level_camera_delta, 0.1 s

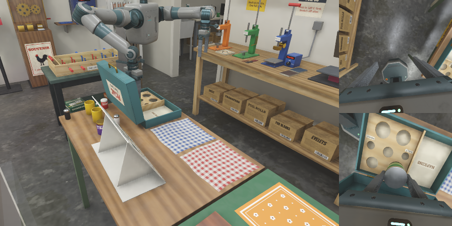R -210 610 1346, 0 100 0, 71 0 -71, 75. L 250 434 1699, 0 100 0, -43 0 -90, 128. Base. Camera 1526, 1 48 88, 100 -2 0

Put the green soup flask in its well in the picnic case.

R500503499500500500490 L500500500500500500500 B500500500
